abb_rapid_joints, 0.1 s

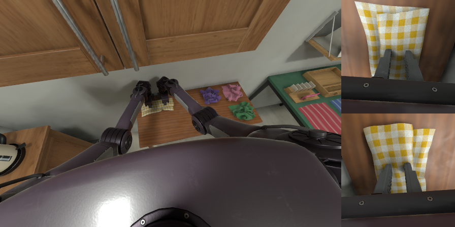R joints 36 -6 -18 40 -23 -75 -50, 584 -63 793, 0 0 -100, -100 0 0, 21. L joints 34 -11 -15 41 0 -76 -72, 583 50 793, 0 -1 -100, 100 0 0, 22. Torso joints 837. Base. Head -12 63. Camera 118 -13 1528, 44 -9 -89, -20 -98 0
T_ROB_R: MoveAbsJ [36.5,-6.2,-18.0,39.8,-22.5,-74.7,-50.0], vmax, fine, tool0;
T_ROB_R: g_MoveTo 20.7;
T_ROB_L: MoveAbsJ [34.3,-11.0,-15.2,41.0,0.5,-76.4,-71.7], vmax, fine, tool0;
T_ROB_L: g_MoveTo 22.0;
Set_torso [837.4];
Set_base [0.0,0.0,0.0];
Set_head [-11.5,63.0];

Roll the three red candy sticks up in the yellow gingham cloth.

T_ROB_R: MoveAbsJ [32.3,-5.3,-18.0,45.9,-24.0,-76.9,-48.5], vmax, fine, tool0;
T_ROB_R: g_MoveTo 20.6;
T_ROB_L: MoveAbsJ [30.4,-10.2,-16.3,46.5,0.6,-78.3,-71.4], vmax, fine, tool0;
T_ROB_L: g_MoveTo 22.3;
Set_base [-0.1,0.0,0.0];
Set_head [-11.6,63.0];
